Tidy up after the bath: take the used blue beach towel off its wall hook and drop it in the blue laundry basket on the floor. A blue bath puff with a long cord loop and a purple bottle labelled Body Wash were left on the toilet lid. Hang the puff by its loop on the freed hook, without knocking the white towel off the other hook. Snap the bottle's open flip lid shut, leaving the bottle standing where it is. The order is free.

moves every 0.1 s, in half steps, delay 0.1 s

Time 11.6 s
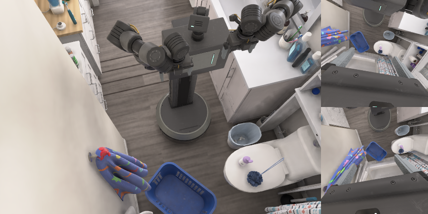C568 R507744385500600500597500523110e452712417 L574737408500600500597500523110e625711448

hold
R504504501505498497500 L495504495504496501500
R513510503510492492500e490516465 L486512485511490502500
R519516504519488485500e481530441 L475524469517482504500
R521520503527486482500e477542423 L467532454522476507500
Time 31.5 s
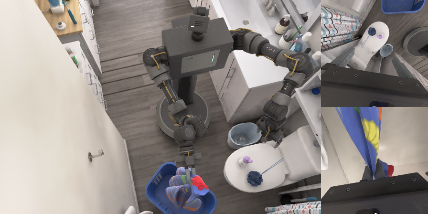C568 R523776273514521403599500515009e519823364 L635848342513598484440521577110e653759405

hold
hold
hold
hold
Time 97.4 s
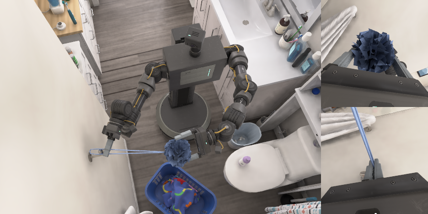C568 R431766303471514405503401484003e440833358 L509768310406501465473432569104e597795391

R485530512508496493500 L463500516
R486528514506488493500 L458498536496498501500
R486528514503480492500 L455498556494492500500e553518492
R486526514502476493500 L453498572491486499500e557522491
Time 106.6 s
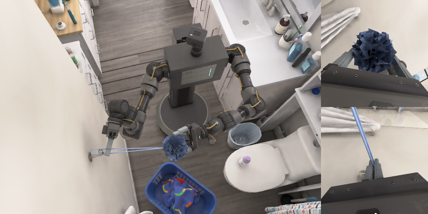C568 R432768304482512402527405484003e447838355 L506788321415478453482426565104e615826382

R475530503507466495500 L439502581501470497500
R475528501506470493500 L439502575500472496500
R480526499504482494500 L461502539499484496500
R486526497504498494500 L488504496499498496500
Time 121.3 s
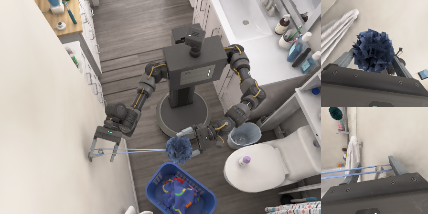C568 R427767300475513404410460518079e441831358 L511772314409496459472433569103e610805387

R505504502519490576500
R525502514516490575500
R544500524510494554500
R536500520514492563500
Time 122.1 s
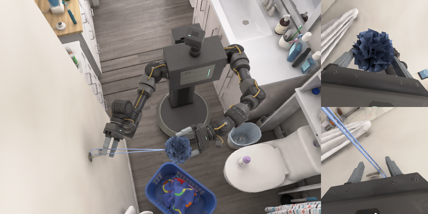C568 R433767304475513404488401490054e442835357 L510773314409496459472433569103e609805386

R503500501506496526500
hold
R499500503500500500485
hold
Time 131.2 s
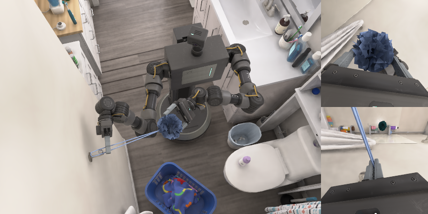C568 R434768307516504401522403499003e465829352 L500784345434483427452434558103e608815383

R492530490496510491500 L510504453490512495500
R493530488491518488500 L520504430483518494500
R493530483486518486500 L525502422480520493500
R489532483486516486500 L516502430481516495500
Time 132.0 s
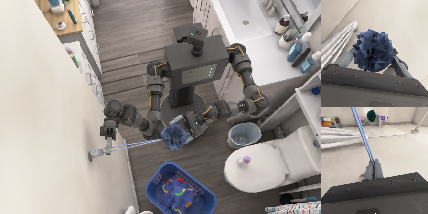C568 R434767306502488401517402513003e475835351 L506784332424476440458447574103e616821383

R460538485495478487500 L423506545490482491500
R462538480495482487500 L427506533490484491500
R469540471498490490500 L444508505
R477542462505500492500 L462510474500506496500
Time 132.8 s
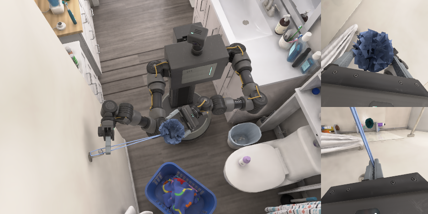C568 R434766306507486401515402515003e480829351 L504784336427475437454450573103e614819383

R477544464516510498500 L487510451512514504500
R486542469514500497500 L494508479510500503500
R490542474521490498500 L487506510515490505500
R489542478529486502500 L479506530523484508500
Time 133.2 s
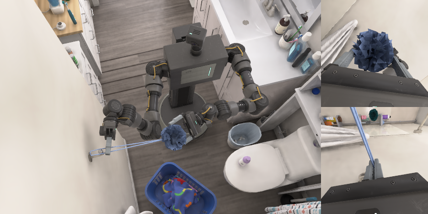C568 R433767305500492400518402508003e472836351 L505784332423478440460444572103e617821383

R491544482533482507500 L474504542527482509500
R490542485530484505500 L471502541523486508500
R490540487522490502500 L472502522515494505500
R490538487 L475502501506502504490
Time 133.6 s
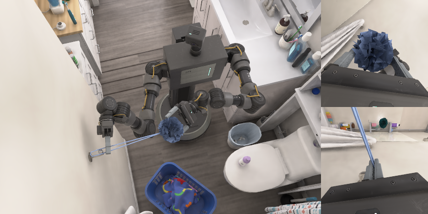C568 R434768306511507401524403496003e465831352 L502784342432485428455432557102e612817383

R490536485 L479502491501506502500
R490536485 L479502491501506502500
hold
hold
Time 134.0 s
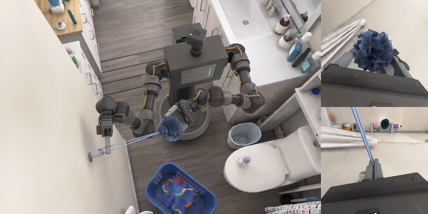C568 R434768306511509401525403494003e463830352 L502784343432485428455431556102e610816383

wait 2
R495522491507500497500 L484498498
R499510498505500496500 L491492504500504500500
R502500499504500494500 L497478503500506496500
R504492500505502490500 L504462500499506492514
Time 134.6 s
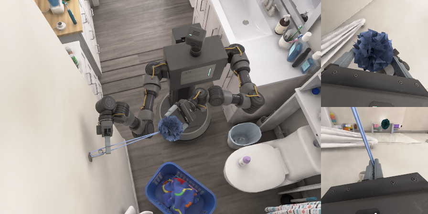C568 R434768307511510401524403494003e463829352 L502784343432486428455430556102e610815384

R504488500503504486500 L506452500500508489500
R505490502504504483500 L506450500501508487500
R503494503502502484500 L507458497501506487500
R505496502502500489500 L506468498501504491500
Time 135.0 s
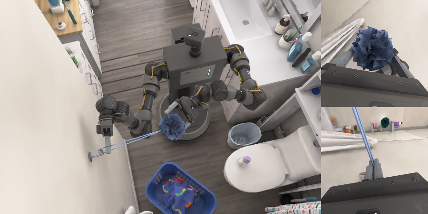C568 R434766307510511401516402491003e461828352 L503775343430493429451433556110e611805386

L497482493500502496500
R502500499501500497500 L489494487
R500502500 L483500485
L482500488500500500500
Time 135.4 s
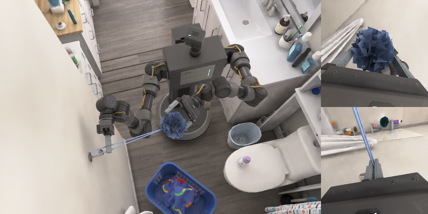C568 R435765307510511401511401490003e461827353 L503771341429496430448435556110e610800388

L483500494
hold
hold
L487498501497506503460
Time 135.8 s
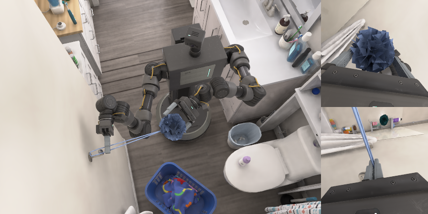C568 R434765306508511401510401490003e460828353 L502771339430498428446435554110e608799389

R511502502 L487498501497506503460
L488498502497506503460
L488498502
hold
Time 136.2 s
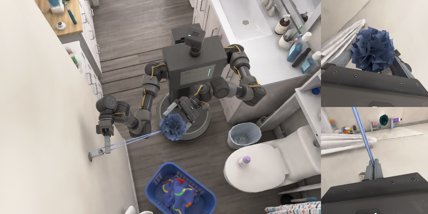C568 R434765306509511401510401490003e460828353 L502771339431498428446436554110e608799389

L486496503498506505490
L482494505498508507460
L482496505498508507490
L484496504497508508490
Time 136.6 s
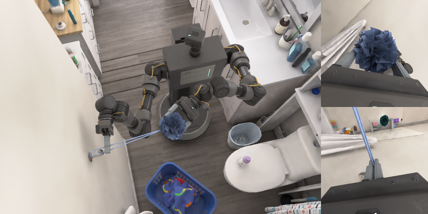C568 R434765306509512401510401489003e460827353 L503771339431499427444436553094e608798389

L484496504497508508490
hold
hold
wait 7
L495500504500504504500
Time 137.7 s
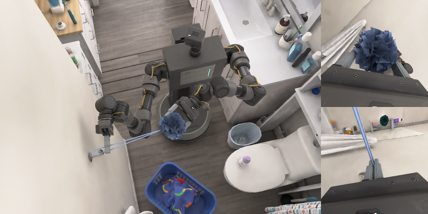C568 R434765306509511401510401490003e460827353 L503771339431499427444436553094e608798389

L506502504501500502500
L507502502500500500500
hold
hold
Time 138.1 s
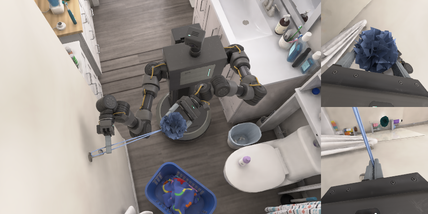C568 R435766307510512401510401489003e461828353 L504771339432500427444436553094e609798389

hold
hold
R501498504500498500540
R503498503500498500540
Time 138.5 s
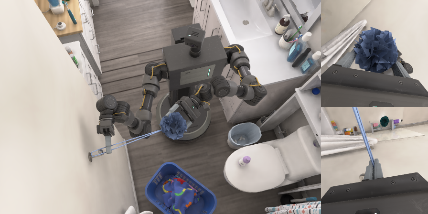C568 R435766306510512401510401489003e461828353 L504772339432500427444436553094e609798389

R503500501500498500540
R501500502500498500540
R500500500500500500540
R500498500500500500540
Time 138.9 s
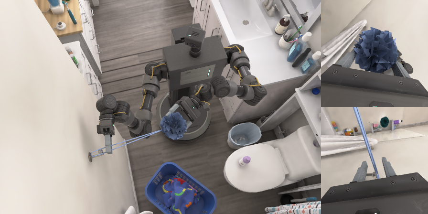C568 R435766307511512401510401489050e461828353 L504772339432500427444436553094e609798389

R500500500500500500540
R501500502500500500538
hold
hold
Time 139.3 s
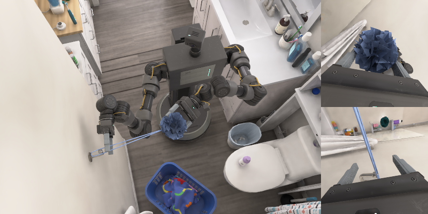C568 R435766307511512401510401489107e461828353 L504772339432500427444436553094e609798389

hold
hold
R500498500503502480500
R500498500507506441500
R501500502511510412500
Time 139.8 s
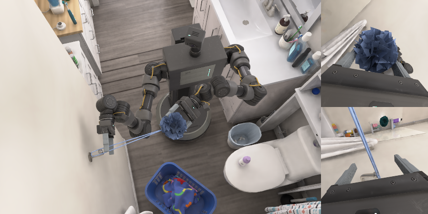C568 R435766307511512401500401488110e460828353 L504772339432499427444436553094e609798389

R501500502512510403500
R500500500511510401500
R500498500513512401500
R496500491512510414500
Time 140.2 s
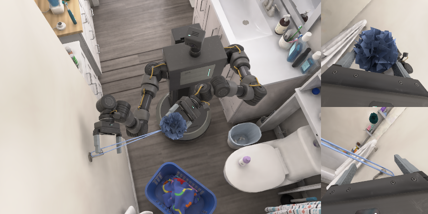C568 R435766307511511401436425484110e456828353 L504772339432500427444436553094e609798389

R488500475507506441500
R488502468504502466500
hold
hold
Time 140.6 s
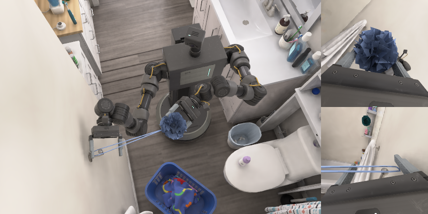C568 R433766302512512401412455484110e455826354 L504772339432500427444436553094e609798389

hold
R499498503
R500500500500502500500 L501500502
R500502500502504493500 L500504500503500501500
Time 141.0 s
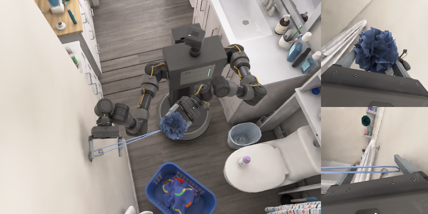C568 R433766302512511401412455484110e456826354 L504772339432499427444436553094e609798389

R501506502505504485500 L500508500505500502500
R499508503507504480500 L498508501
R496510501507504478500 L498506501504500500500
R493514498508502477500 L493506498
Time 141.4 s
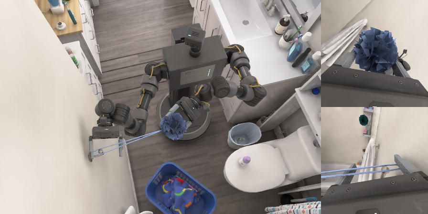C568 R433767302510513401407465486110e454826354 L504773339431500427445434552094e609799389

R490518495509502479500 L492508495
R488522496507502484500 L490508495501500497500
L491510493
hold
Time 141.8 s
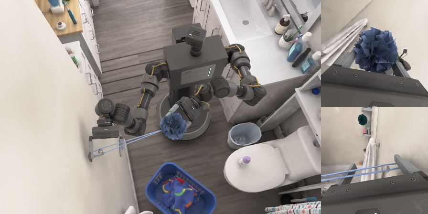C568 R433767302510515402406469486110e453826354 L504773339431500427445434551094e608799388

hold
L490506495
R489520494506500483500
hold
hold
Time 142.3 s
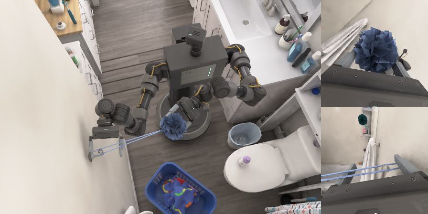C568 R433767302510515402406469485110e453826354 L503773340431500427445434551094e608800388

R485524495507502480500 L489506494504500494500
R483526494508502476500 L489508494503500492500
R481530495509500473500 L488512496
R479530495507502469500 L485514495501498491500
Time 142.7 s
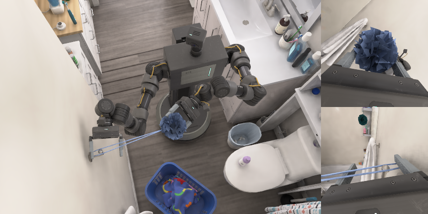C568 R433767302511515402406470485110e453826354 L503773340431501427445434551094e607799389

R478530493504502466500 L490514491496498489500
R477530492498502462500 L492514486493500488500
R479530489497504460500 L496514478490500487500
R479532489498504462500 L497514475490502487500
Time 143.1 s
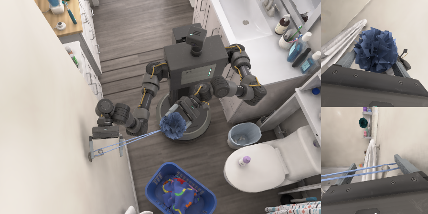C568 R433767302511508401405472487110e457828353 L504773340431499427443439555094e608800388

R479534489503504464500 L496516478
R486510491502500499500 L486506491502500499500
L483504496
hold
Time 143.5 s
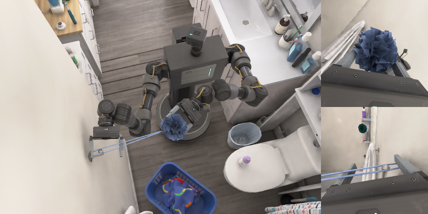C568 R433767302510504401405469489109e458829353 L504773338430496429443442559094e610802388

R490506495
hold
hold
R497506499500500500500 L489506494501500497500
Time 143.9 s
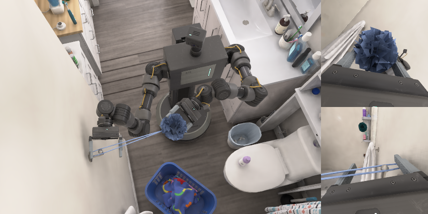C568 R432767302510505401405470489110e458828353 L504773338430497428443441558094e610801388

R507504502498500507500 L494504496502500495500
R510504503498500507500 L497504497
R505502502
hold
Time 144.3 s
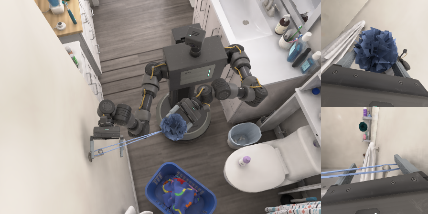C568 R434767302510505401406467489110e458829353 L504773338430497428443441558094e611800388

R498500501500500500500
hold
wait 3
R497502497
R495504498
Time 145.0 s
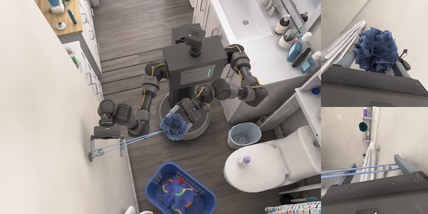C568 R434767303510504401406467489110e458829353 L504773338430497429443441558094e611801388

hold
R497502499
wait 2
R497504499501500491500 L496506495
R495508498502500482500 L495510493
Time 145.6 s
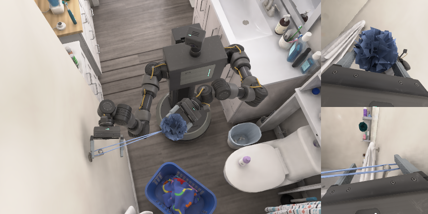C568 R434767302510504401406467489110e458829353 L504773338430497429443441558094e611801388

R492516495505500479500 L492512490502498495500
R487526494507500480500 L487512488
R484532491507500480500 L484514487503498492500
R481536490508500476500 L482516486
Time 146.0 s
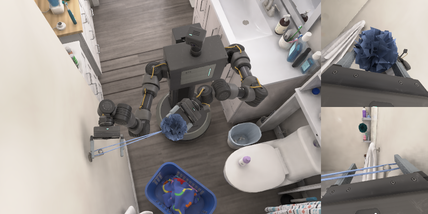C568 R434766302510504401405472489110e458829353 L504773338430497429443441558094e610801388

R479538489504500471500 L479516485498498490500
R476538488498498468500 L479516485493496488500
R475536486493498466500 L475516486488496485500
R482512488501500497500 L482506488501500497500
